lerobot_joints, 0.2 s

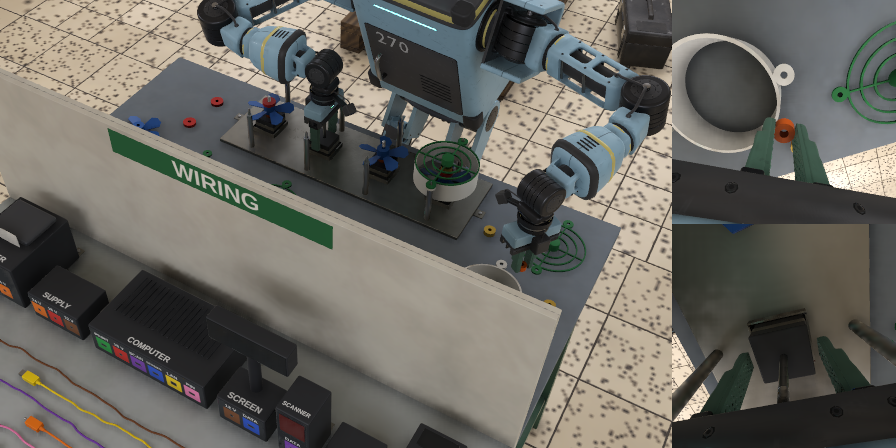R joints 97 34 -94 131 -106 89 2, 317 -104 52, 0 0 -100, 100 10 0, 69. L joints 130 78 -120 99 -88 79 -100, 435 503 97, 1 0 -100, -87 48 -1, 20. Torso joints 457. Base. Camera 1610 856 1445, -56 -40 -73, -59 81 1
{"right_j1.pos": 96.7, "right_j2.pos": 34.0, "right_j3.pos": -93.6, "right_j4.pos": 131.2, "right_j5.pos": -105.8, "right_j6.pos": 88.9, "right_j7.pos": 2.1, "right_grip.pos": 63, "left_j1.pos": 129.9, "left_j2.pos": 78.5, "left_j3.pos": -119.5, "left_j4.pos": 98.8, "left_j5.pos": -87.9, "left_j6.pos": 78.8, "left_j7.pos": -99.9, "left_grip.pos": 18, "t1.pos": 456.9, "forward.pos": 0.0, "left.pos": 0.0, "turn_left.pos": 0.0}

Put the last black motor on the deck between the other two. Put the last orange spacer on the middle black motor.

{"right_j1.pos": 97.2, "right_j2.pos": 34.0, "right_j3.pos": -93.0, "right_j4.pos": 131.5, "right_j5.pos": -104.9, "right_j6.pos": 89.3, "right_j7.pos": 2.3, "right_grip.pos": 63, "left_j1.pos": 130.2, "left_j2.pos": 77.5, "left_j3.pos": -117.2, "left_j4.pos": 107.7, "left_j5.pos": -88.4, "left_j6.pos": 80.7, "left_j7.pos": -89.9, "left_grip.pos": 15, "t1.pos": 456.9, "forward.pos": 0.0, "left.pos": 0.1, "turn_left.pos": 0.0}
